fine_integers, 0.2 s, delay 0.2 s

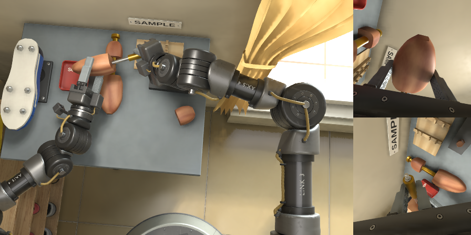R 698 -37 178, 57 37 -73, -74 -15 -66, 17. L 698 89 150, 91 -42 1, 9 21 97, 70. Base. Camera 255 -38 1286, 22 -6 -97, -20 -98 1
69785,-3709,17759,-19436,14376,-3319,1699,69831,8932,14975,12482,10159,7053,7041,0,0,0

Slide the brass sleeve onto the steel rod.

69627,498,16937,-19419,14367,-3330,11,69812,8915,15039,12449,10154,7036,6050,0,0,-2
